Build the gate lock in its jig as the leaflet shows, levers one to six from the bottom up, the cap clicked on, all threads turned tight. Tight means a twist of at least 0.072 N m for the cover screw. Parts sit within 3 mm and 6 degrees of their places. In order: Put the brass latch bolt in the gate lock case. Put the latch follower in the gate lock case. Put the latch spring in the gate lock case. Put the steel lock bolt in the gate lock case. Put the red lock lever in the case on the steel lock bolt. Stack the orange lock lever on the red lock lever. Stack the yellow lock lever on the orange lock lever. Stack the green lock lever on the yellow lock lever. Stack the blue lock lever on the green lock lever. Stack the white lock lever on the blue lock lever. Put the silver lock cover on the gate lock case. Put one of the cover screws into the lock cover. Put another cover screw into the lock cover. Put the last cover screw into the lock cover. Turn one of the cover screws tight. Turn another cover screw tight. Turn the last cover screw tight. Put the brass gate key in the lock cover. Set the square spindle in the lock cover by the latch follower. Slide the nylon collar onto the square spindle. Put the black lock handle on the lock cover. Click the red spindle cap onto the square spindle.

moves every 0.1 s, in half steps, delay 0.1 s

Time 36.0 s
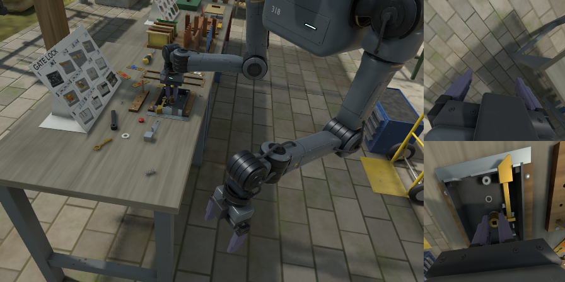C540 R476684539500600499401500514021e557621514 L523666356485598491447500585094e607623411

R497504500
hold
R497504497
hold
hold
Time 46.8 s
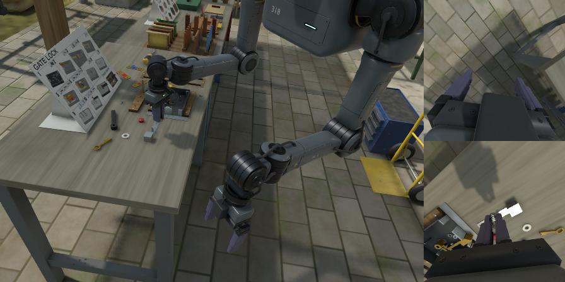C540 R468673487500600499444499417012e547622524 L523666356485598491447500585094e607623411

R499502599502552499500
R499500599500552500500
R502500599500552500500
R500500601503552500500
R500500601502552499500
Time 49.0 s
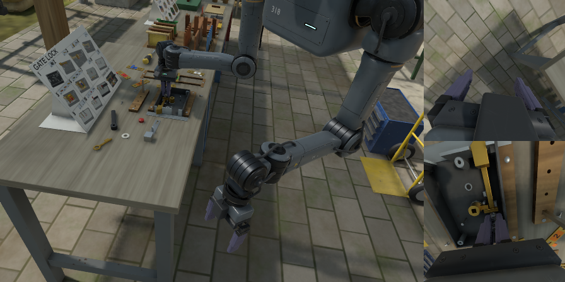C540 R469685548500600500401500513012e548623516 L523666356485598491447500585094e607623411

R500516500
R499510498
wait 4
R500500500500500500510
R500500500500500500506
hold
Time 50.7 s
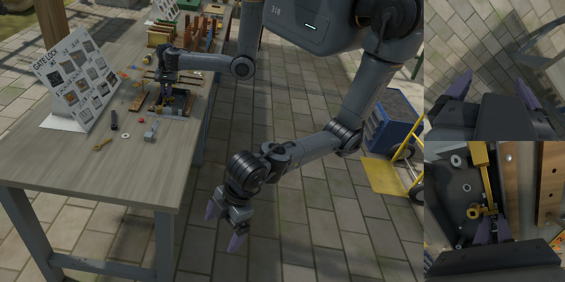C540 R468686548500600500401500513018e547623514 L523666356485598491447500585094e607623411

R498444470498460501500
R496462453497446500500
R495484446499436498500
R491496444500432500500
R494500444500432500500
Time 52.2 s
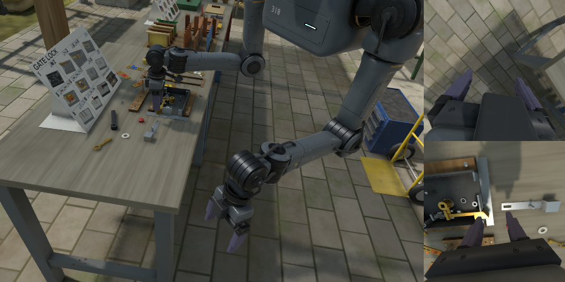C540 R464674508500600500502500400050e553622519 L523666356485598491447500585094e607623411

R494498444500432500500
R494498444500432500500
R494500444500432500500
R494500444500432500500
R492500446500432500500
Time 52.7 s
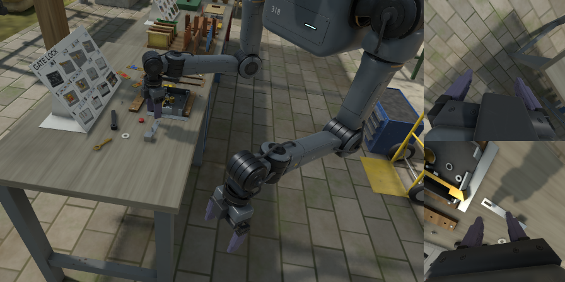C540 R462674493500600500564500423050e549622517 L523666356485598491447500585094e607623411

R494502447500432500500
R494506447499436498500
R495512451499442498500
R495522467498462501500
R500528484498480501500
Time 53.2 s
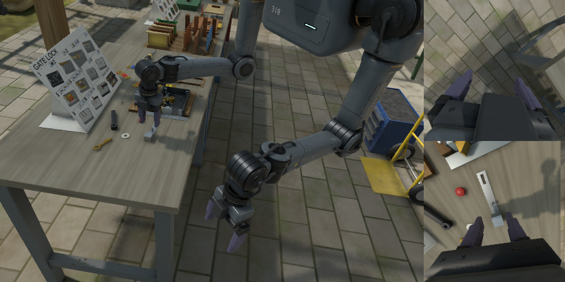C540 R460676478500600500597500475050e543623513 L523666356485598491447500585094e607623411

R502520496500492500500
hold
hold
hold
R500500500
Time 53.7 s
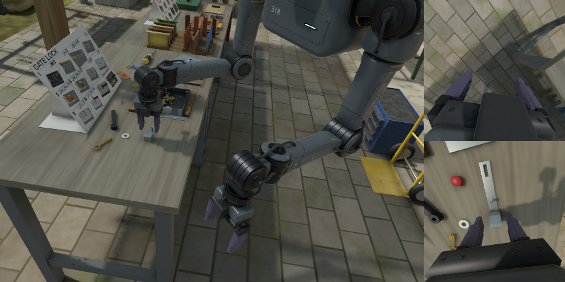C540 R460680476500600500599500484050e542623513 L523666356485598491447500585094e607623411

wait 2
R501516502
R500532503
R500536503
R500530500
R500518500
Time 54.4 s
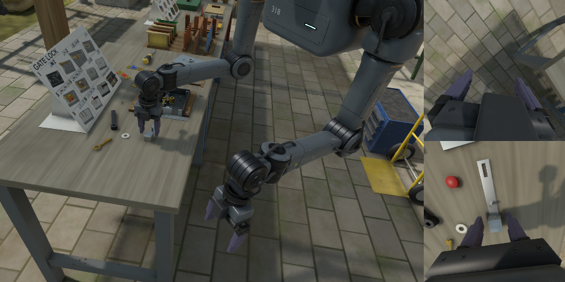C540 R460685476500600500599500484050e541623515 L523666356485598491447500585094e607623411

hold
hold
R500500500500500500460
R500500500500500500460
R500500500500500500460
hold
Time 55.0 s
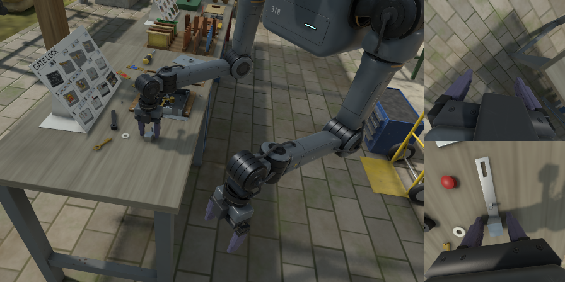C540 R460688476500600500599500484050e541623515 L523666356485598491447500585094e607623411

R500500500500500500463
hold
hold
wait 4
R500484500
R500464500
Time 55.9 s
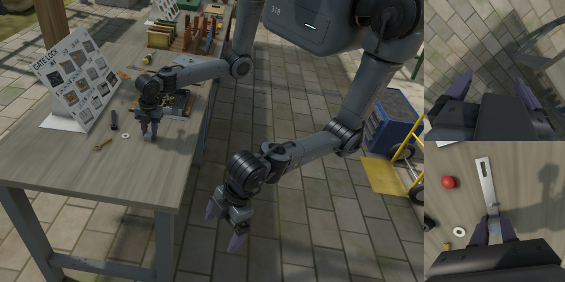C540 R460687476500600500599500484028e541623515 L523666356485598491447500585094e607623411

R500446500
R500436500
R499444498
R499460498
R500478500
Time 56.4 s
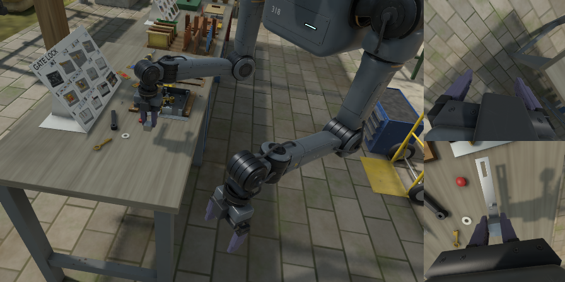C540 R460674476500600500599500484028e543623512 L524666356485598491447500585094e607623411

hold
hold
hold
B498498501
B492492506
B483484513
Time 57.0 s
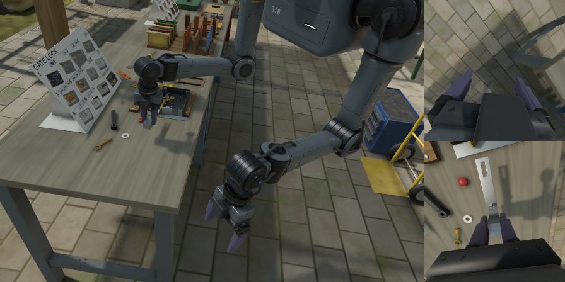C540 R460672476500600500599500484028e543623511 L524666356485598491447500585094e607623411

B474475520
B467468525
B461463529
B458459532
B456456534
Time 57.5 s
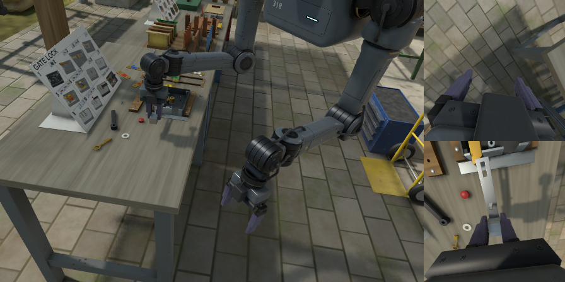C540 R465672487500600500600500492028e544623528 L537666372486598490441500580094e616623433

B455455535
B457457534
R499498498 B460461531
B465466527
B471472522
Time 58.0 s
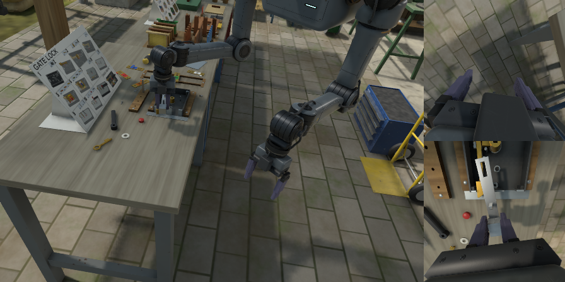C540 R470672505500600500600500505028e544623556 L557667401487598488431500572094e627623471

B478479517
B487487510
hold
hold
hold
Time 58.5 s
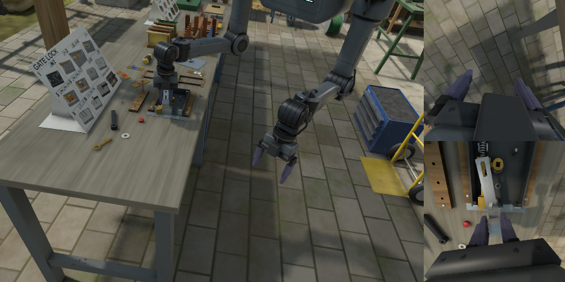C540 R472672513500600500599500510028e542623567 L564667413488598487427500568094e630623487

hold
hold
hold
hold
R513498512500508500500
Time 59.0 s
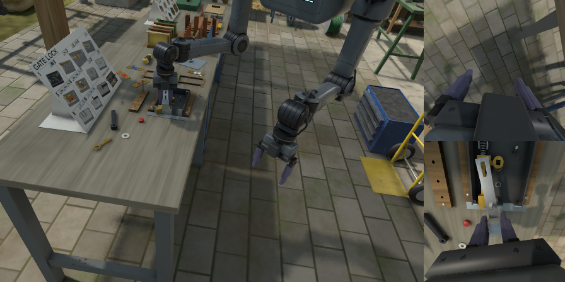C540 R472672512500600500599500510028e542623567 L564666412488598487427500568094e630623487

R529500527500518500500
R544506541500526500500
R548512546500530500500
R535522533500522500500
R517528517500512500500
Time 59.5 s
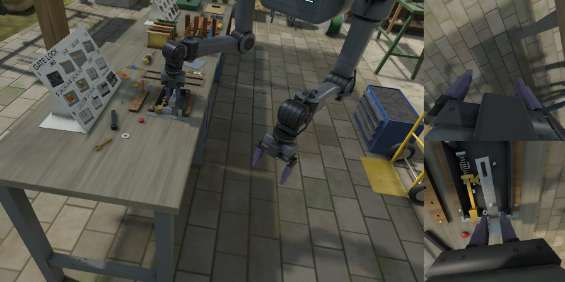C540 R480673520500600500600500492028e551622575 L564666413488598487427500568094e630623487

R504518505
hold
hold
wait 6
R499500498
hold
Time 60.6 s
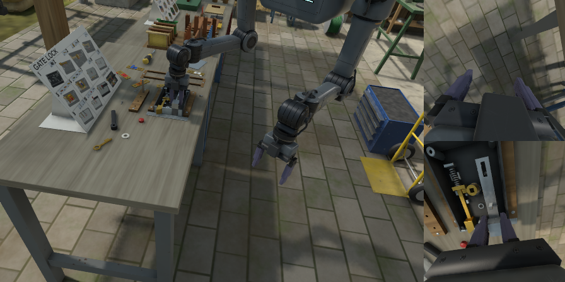C540 R482677522500600500599500487028e553622578 L564666413488598487427500568094e630623487

R499498498
hold
hold
R501502504
R499508508
R500514506
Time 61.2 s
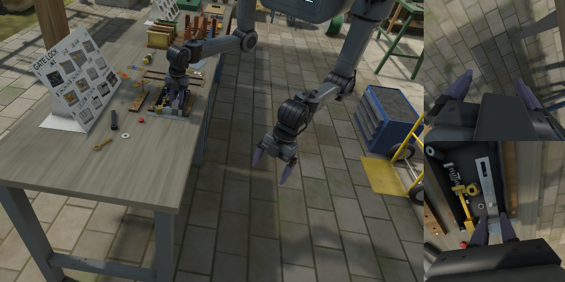C540 R482678522500600500599500487028e553622578 L564666412488598487427500568094e630623487

R500514503
R500508500
R500502500
hold
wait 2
R500510500
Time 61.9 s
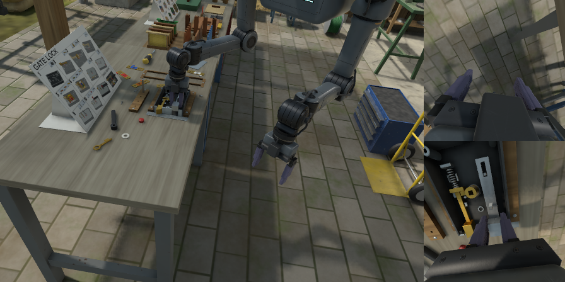C540 R482681523500600500599500487028e553621579 L564666412488598487427500568094e630623487

R500520500
R500524500
R500522500
R500512500
hold
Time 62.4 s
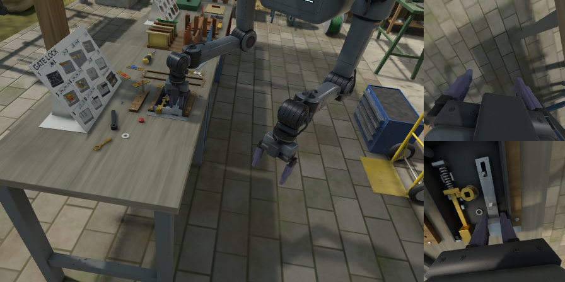C540 R482686523500600500599500487028e552622579 L564666413488598487427500568094e630623487

hold
hold
hold
R500500500500500500510
R500500500500500500505
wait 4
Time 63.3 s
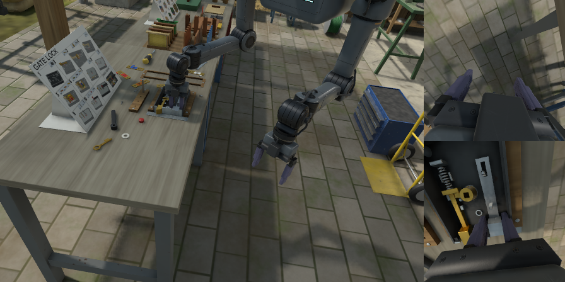C540 R482686523500600500599500487033e552622580 L564666412488598487427500568094e630623487

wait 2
R500496500 L500496500
R500482500e499482498 L500482500e500482500
R500466500e499464498 L500466500e500464500
R497460500e499456498 L499460498e500456500
R498468501e500464500 L500466500e500464500
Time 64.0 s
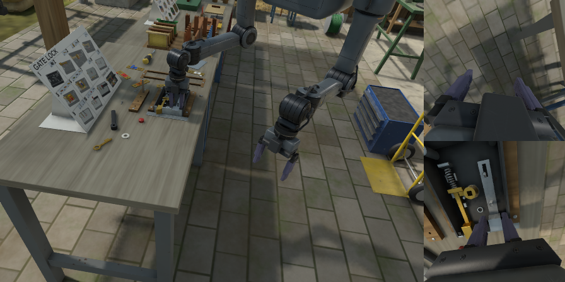C540 R482681523500600500599500487033e552618579 L564661412488598487427500568094e630619487

R500480500e500478500 L500478500e500478500
hold
hold
L500500500
hold
hold
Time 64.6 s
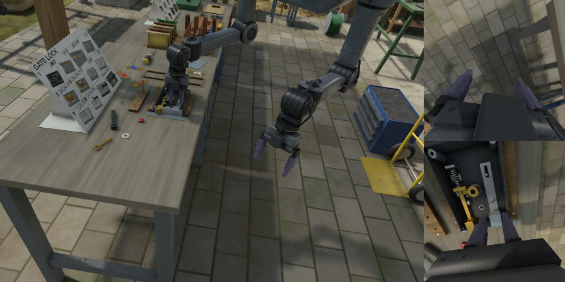C540 R482678523500600500599500487033e552613579 L564657412488598487427500568094e630614487

R500482500
R498460501500500500517
R491440511500508500500
R477434523500522500500
R458454543502542499500
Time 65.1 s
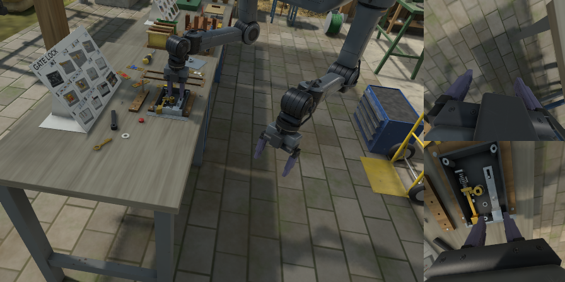C540 R481668524500600499598500482047e554613578 L564657412488598487427500568094e630614487

R439480561502558499500
R430494569500564500500
R429500570500566500500
R429500570500568500500
R427500572501568502500 L500500500
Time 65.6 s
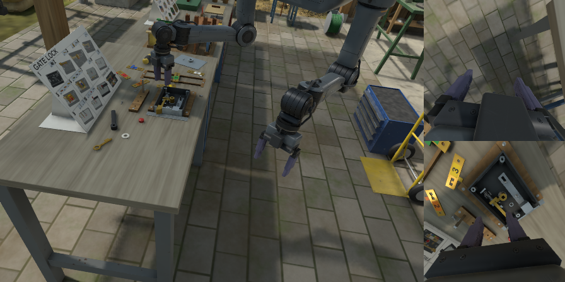C540 R464663541500600499573499432050e550613572 L564657412488598487427500568094e630614487

R430500572503566500500
R430498572502566499500
R429498570500566500500
R429500570501566502500
R430500572501566502500
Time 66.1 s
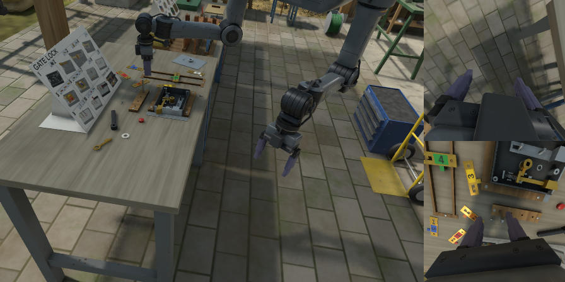C540 R444663561501600499517499402050e535613571 L564657412488598487427500568094e630614487

R430498572501566502500
R430498569501566502500
R430500569501566502500
R432502571500566500500
R435506568500562500500
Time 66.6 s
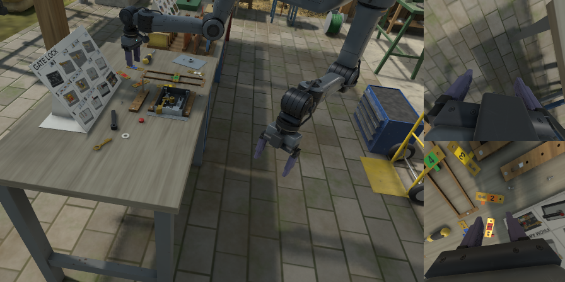C540 R425663581500600500455500411050e516610574 L564657412488598487427500568094e630614487

R447532555501548502500
R465560536503532500500
R485576516502516499500
R495576504
R502564499
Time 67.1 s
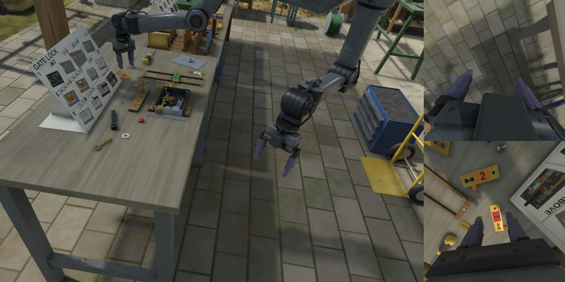C540 R414677592501600500428501431050e499603573 L564657412488598487427500568094e630614487

R503546497
R499522498500500503500
R499506498
hold
hold
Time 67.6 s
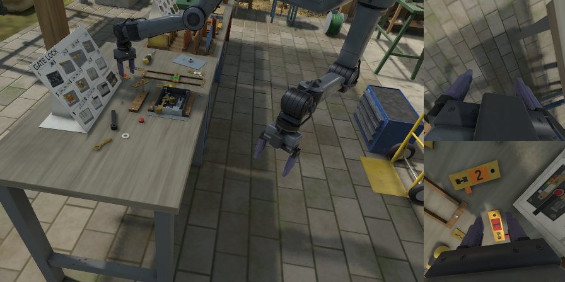C540 R414685591500600500428500431050e497601572 L564657412488598487427500568094e630614487

hold
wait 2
R500512500500498500500
R498522501500496500500
R498522501
R499518498
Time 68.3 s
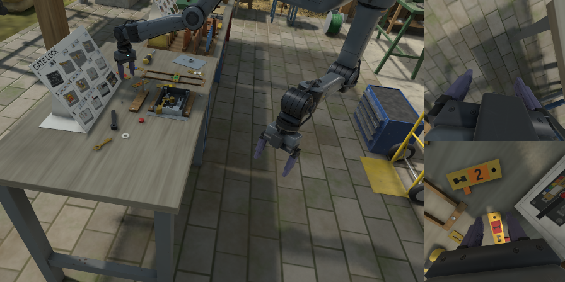C540 R414688591500600500429500430050e496601572 L564657412488598487427500568094e630614487

R500512497
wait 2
R501500502500500500460
R501500502500500500460
R500502500500500500460
R500500500500500500460
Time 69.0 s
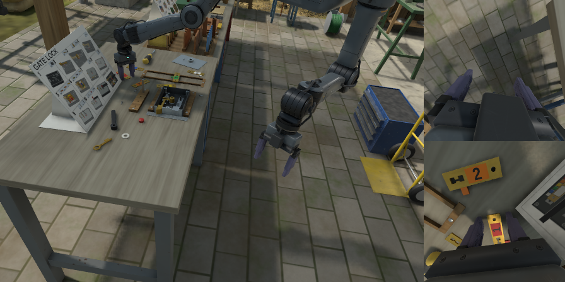C540 R414690591500600500429500430048e495600573 L564657412488598487427500568094e630614487

R500500497500500500466
hold
hold
hold
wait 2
R498482501
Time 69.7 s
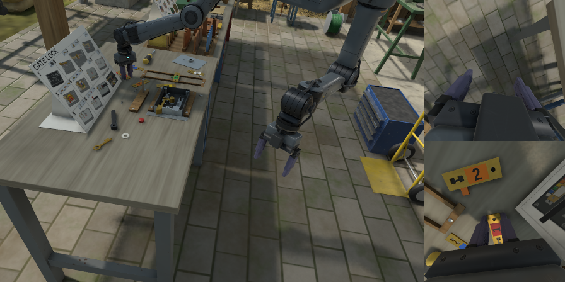C540 R414690591500600500429500430028e495600572 L564657412488598487427500568094e630614487

R498458501
R498432501
R502412499500498500500
R512404492502488499500
R527412482500476497500
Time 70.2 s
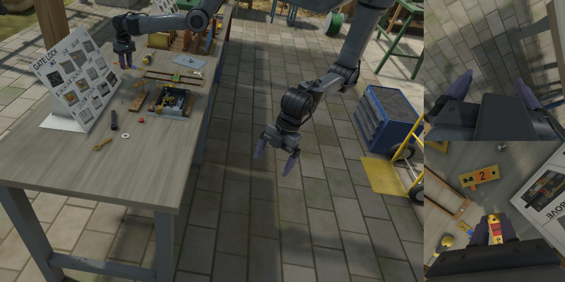C540 R415673591499600500430500429028e500603573 L564657412488598487427500568094e630614487

R549444468499456498500
R568478456499438498500
R580498449500430500500
R579500447500430500500
R576500450499430498500
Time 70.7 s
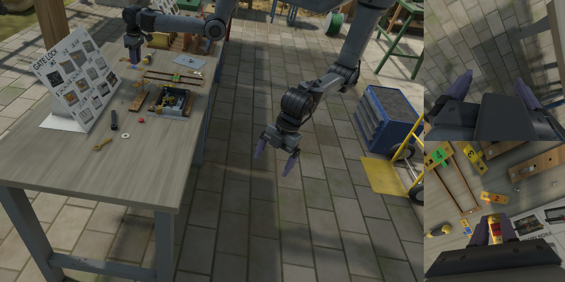C540 R431663580500600500474500404028e518610574 L564657412488598487427500568094e630614487

R576500450499430498500
R577502451500432500500
R578502450500432500500
R577500448500432500500
R576500450502430499500
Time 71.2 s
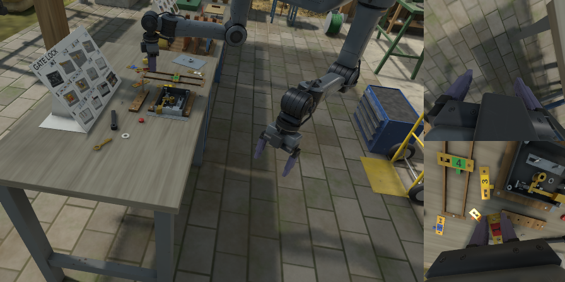C540 R452663566500600500539500408028e541614572 L564657412488598487427500568094e630614487

R576500450500430497500
R576500450499432498500
R577500448499432498500
R577504451499432498500
R573516452500434500500
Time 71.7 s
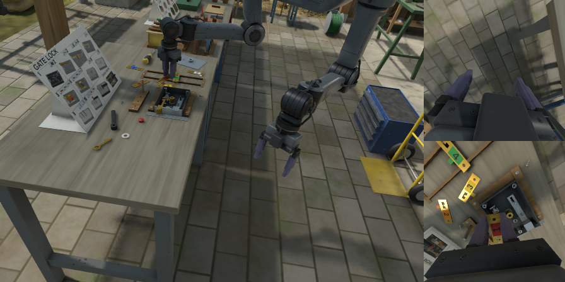C540 R474663552500600501588500453028e559612573 L564657412488598487427500568094e630614487

R564532457500442500500
R540556473499464498500
R515572490497486500500
R503564497
R501546502
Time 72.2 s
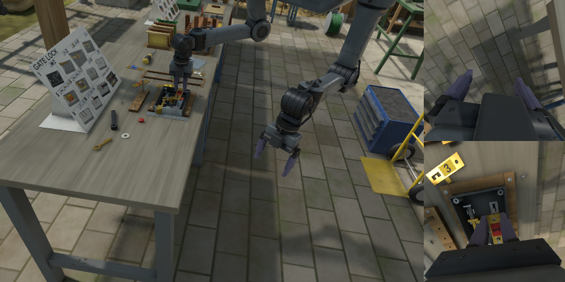C540 R485677545500600500599500487028e566609581 L564657412488598487427500568094e630614487

R500524500500500500500
hold
hold
hold
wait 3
R500508500
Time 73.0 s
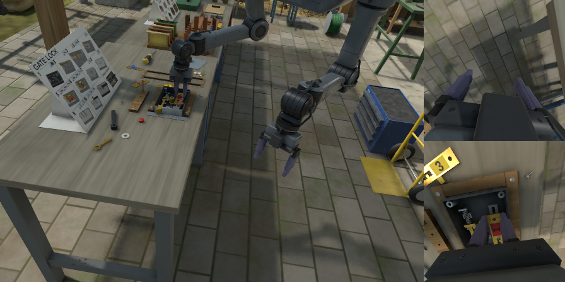C540 R485681545500600501599500487028e564610584 L564657412488598487427500568094e630614487

R499516498498502501500
R499512498
R500504500500500500500
hold
hold
hold
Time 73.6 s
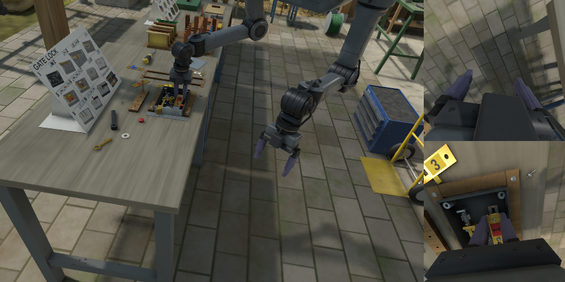C540 R485683544500600500599500487028e563610584 L564657412488598487427500568094e630614487

R500508500
R500518500
R500520500
R500518500
R500512500
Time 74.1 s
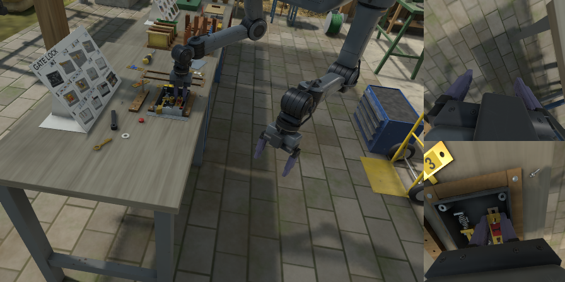C540 R485687544500600500599500487028e562610585 L564657412488598487427500568094e630614487

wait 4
R500500500500500500510
R500500500500500500505
hold
hold
hold
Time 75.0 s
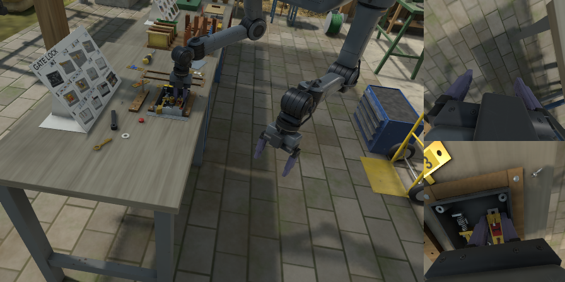C540 R485688544500600500599500487033e562610585 L564657412488598487427500568094e630614487

hold
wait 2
R500480500
R499456498
R500432500
R497414503500502500517
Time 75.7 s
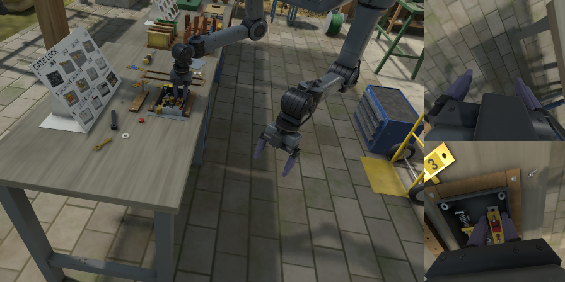C540 R485683544500600500599500487033e563610584 L564657412488598487427500568094e630614487

R479412510500506500500
R455424521500512500500e487508461
R428456534500520500500e457514469
R411484544502526499500
R403498547502530499500
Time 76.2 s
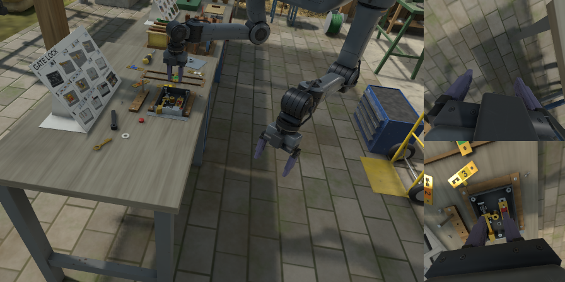C540 R476664549500600499597500477045e563611574 L564657412488598487427500568094e630614487

R402500549500530500500
R403500550501530502500
R402498549501530502500
R402498549501528502500
R405502546501528502500
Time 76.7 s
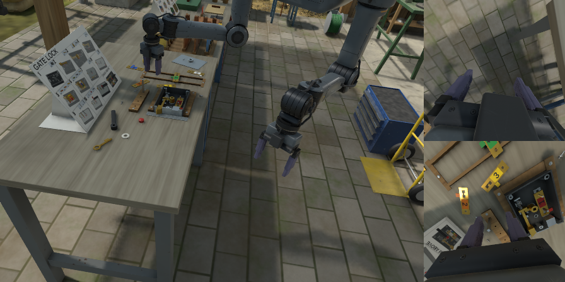C540 R449663562500600500587500451050e539614569 L564657412488598487427500568094e630614487

R415520543500526500500
R431540537500522500500
R460564521501512502500
R488578508501504502500
R502570499
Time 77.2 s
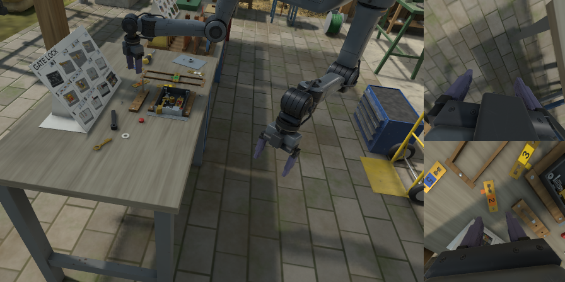C540 R428672573500600500575500434050e519611571 L564657413488598487427500568094e630614487

R502550499
R500524500
hold
hold
hold
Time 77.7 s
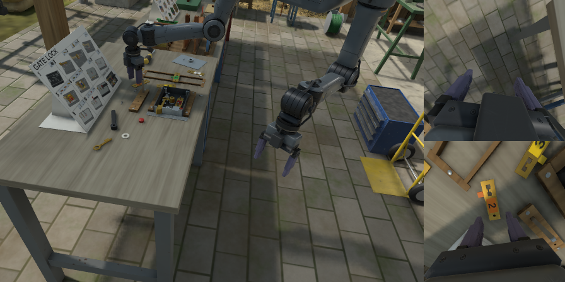C540 R429683573500600500574500433050e517610572 L564657412488598487427500568094e630614487

hold
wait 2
R500516500
R500532503
R500534503
R498528501
